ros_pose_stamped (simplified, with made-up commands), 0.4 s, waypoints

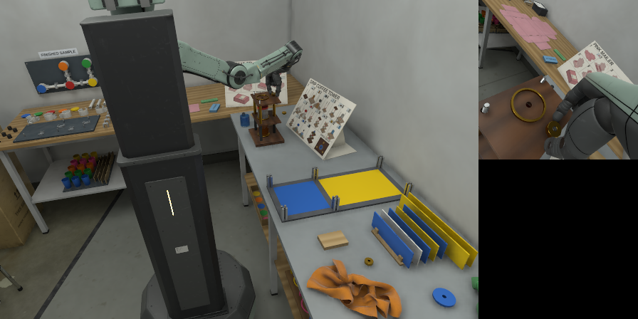R 484 -561 262, 0 0 -100, 94 34 0, 18, tips 18 29 149, 24 80 151, 8 54 85, -13 50 74. Base. Camera -1051 -116 885, 83 -13 -54, -19 -98 -7
pose: {position: {x: 0.4842, y: -0.5608, z: 0.2617}, orientation: {x: -0.576, y: -0.817, z: -0.001, w: 0.001}}
gripper: {position: 0.0183}
thumb: {thumb_x: 0.0185, thumb_y: 0.0294, thumb_z: 0.1490}
index: {index_x: 0.0237, index_y: 0.0797, index_z: 0.1508}
middle: {middle_x: 0.0078, middle_y: 0.0538, middle_z: 0.0845}
ring: {ring_x: -0.0133, ring_y: 0.0497, ring_z: 0.0743}
base: {forward: 0.0000, left: 0.0000, turn_left: 0.000}

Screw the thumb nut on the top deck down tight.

pose: {position: {x: 0.4841, y: -0.5604, z: 0.2618}, orientation: {x: -0.576, y: -0.817, z: 0.000, w: 0.001}}
gripper: {position: 0.0000}
thumb: {thumb_x: 0.0047, thumb_y: 0.0430, thumb_z: 0.1483}
index: {index_x: 0.0374, index_y: 0.0669, index_z: 0.1489}
middle: {middle_x: 0.0078, middle_y: 0.0538, middle_z: 0.0837}
ring: {ring_x: -0.0133, ring_y: 0.0497, ring_z: 0.0744}
base: {forward: -0.0002, left: 0.0000, turn_left: 0.000}
